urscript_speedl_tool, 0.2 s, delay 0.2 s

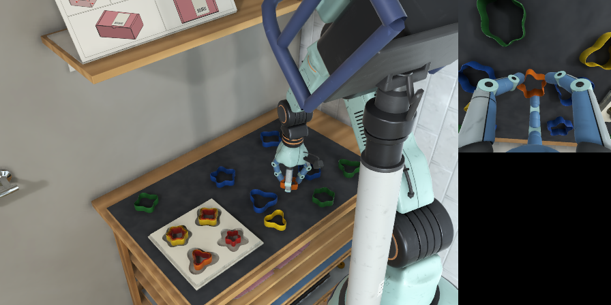R 156 902 1000, 0 100 0, -95 0 -30, 40, tips 0 -27 147, 25 14 146, -24 15 147. Base. Camera 1823, -2 62 79, 100 3 0

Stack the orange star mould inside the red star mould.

speedl(in_tool([0.085, 0.144, -0.030, 0.01, 0.01, -0.17]), a=5)
rq_move(210)
set_thumb([0.000, 0.000, 0.000])
set_index([0.000, 0.000, 0.000])
set_middle([0.000, 0.000, 0.000])
set_base([0.000, 0.000, 0.00])
